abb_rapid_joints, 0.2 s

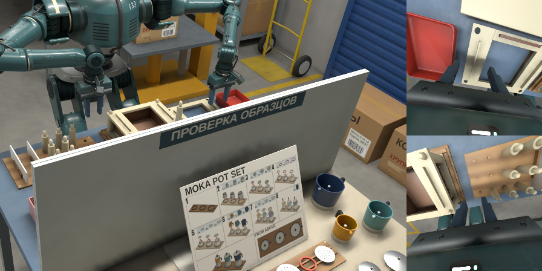R joints 87 55 -91 134 -93 89 -102, 322 -181 140, 0 0 -100, 1 -100 0, 33. L joints 96 83 -116 122 80 -73 41, 334 364 61, 0 0 -100, 1 -100 0, 64. Torso joints 358. Base. Camera 1571 -776 1067, -61 54 -58, 58 80 14
T_ROB_R: MoveAbsJ [87.2,55.0,-90.8,133.7,-93.2,88.7,-102.0], vmax, fine, tool0;
T_ROB_R: g_MoveTo 32.9;
T_ROB_L: MoveAbsJ [95.6,83.3,-115.6,122.3,79.8,-72.7,41.0], vmax, fine, tool0;
T_ROB_L: g_MoveTo 64.4;
Set_torso [358.0];
Set_base [0.0,0.0,0.0];

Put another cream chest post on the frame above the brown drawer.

T_ROB_R: MoveAbsJ [85.1,65.5,-91.8,137.7,-95.9,87.3,-108.3], vmax, fine, tool0;
Set_base [-0.1,0.0,0.0];
